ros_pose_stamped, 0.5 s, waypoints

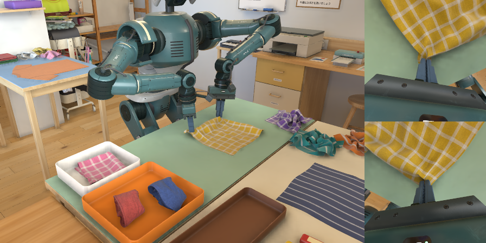R 309 -173 28, 3 14 -99, 70 -71 -8, 3. L 306 10 28, 3 -14 -99, -65 -75 8, 2. Base. Camera 1028 -982 565, -62 66 -42, 73 69 -1
right_pose: {position: {x: 0.3092, y: -0.1732, z: 0.0279}, orientation: {x: -0.923, y: -0.378, z: -0.039, w: 0.058}}
right_gripper: {position: 0.0026}
left_pose: {position: {x: 0.3063, y: 0.0099, z: 0.0279}, orientation: {x: 0.935, y: -0.347, z: 0.040, w: 0.059}}
left_gripper: {position: 0.0019}
base: {forward: 0.0000, left: 0.0000, turn_left: 0.000}

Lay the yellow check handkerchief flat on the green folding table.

right_pose: {position: {x: 0.2964, y: -0.1742, z: 0.0199}, orientation: {x: -0.924, y: -0.376, z: -0.045, w: 0.054}}
right_gripper: {position: 0.0033}
left_pose: {position: {x: 0.2936, y: 0.0117, z: 0.0219}, orientation: {x: 0.935, y: -0.347, z: 0.039, w: 0.059}}
left_gripper: {position: 0.0025}
base: {forward: -0.0002, left: 0.0000, turn_left: 0.000}
